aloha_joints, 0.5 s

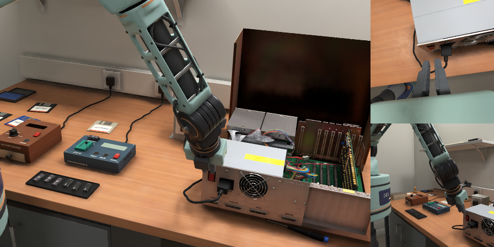R joints 35 58 11 93 46 28 64, 628 -186 137, 36 35 -87, 71 -71 1, 9. Torso joints 296. Camera 183 -870 646, 43 80 -42, 89 -46 4
[0.609, 1.017, 0.186, 1.628, 0.797, 0.487, 1.124, 0.11, 0.296]

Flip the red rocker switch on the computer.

[0.658, 0.798, 0.153, 1.771, 0.772, 0.596, 1.147, 1.00, 0.296]
